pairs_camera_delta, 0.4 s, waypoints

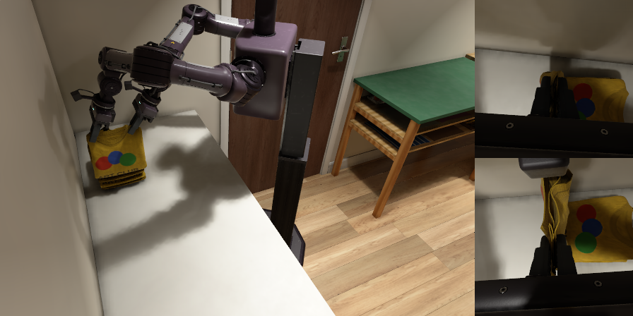R -377 -100 1222, -57 77 28, -43 -58 70, 7. L -493 -70 1176, -43 81 40, -43 -57 70, 8. Base. Camera 1753, 3 -78 -62

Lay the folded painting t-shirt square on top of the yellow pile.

R: position x=-20 y=+9 z=+51 rotation rx=-5.3 ry=+1.0 rz=-2.2 grip=-1 | L: position x=-21 y=+9 z=+52 rotation rx=-4.6 ry=+1.4 rz=-1.8 grip=-2
